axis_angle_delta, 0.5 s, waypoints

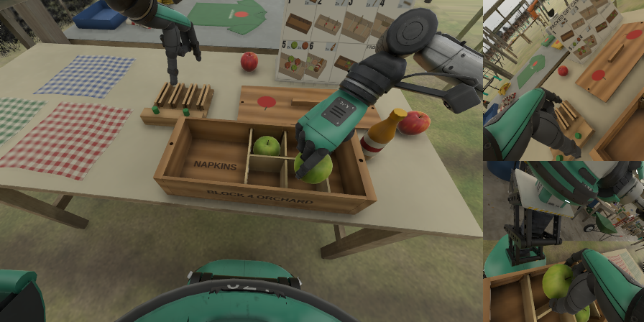R 346 -130 136, 1 1 -100, -66 75 0, 45, tips 16 7 125, 15 88 125, 6 45 63, -10 43 56, -22 42 51. L 559 158 209, -1 0 -100, -94 35 1, 65, tips 15 7 124, 15 -101 125, 6 -44 74, -10 -40 66, -22 -39 59. Base. Head 3 49. Camera 135 4 452, 55 3 -83, 5 -100 -1

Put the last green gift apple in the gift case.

right position: 0.3 -0.1 -2.8; gripper: 2.9; thumb: 0.2 1.9 -0.1; index: 0.1 -1.7 -0.1; middle: 0.0 0.0 0.0; ring: 0.0 0.0 0.0; little: 0.1 -0.1 0.0
left position: 0.0 0.0 0.0; gripper: 6.5; thumb: 0.0 0.0 0.0; index: 0.0 0.0 0.0; middle: 0.0 0.0 -0.1; ring: -0.1 0.0 0.0; little: 0.0 0.0 0.0
